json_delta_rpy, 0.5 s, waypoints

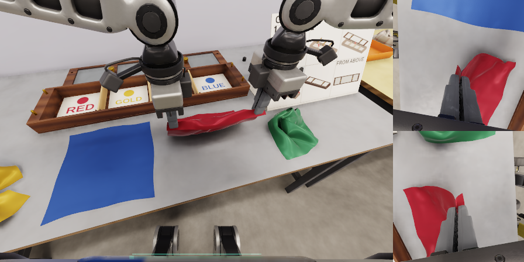R 400 -155 143, 1 1 -100, -97 -26 -1, 2. L 355 55 142, 0 0 -100, 98 19 0, 2. Base. Head 0 52. Camera 115 0 414, 61 0 -79, 0 -100 0

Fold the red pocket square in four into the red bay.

{"right": {"position": {"x": 21.9, "y": 6.2, "z": 79.8}, "grip": 0.00}, "left": {"position": {"x": 16.1, "y": 8.7, "z": 80.1}, "rotation": {"roll": 0.4, "pitch": 0.0, "yaw": 2.2}, "grip": 0.00}, "head": {"pan": 0.2, "tilt": -0.1}}
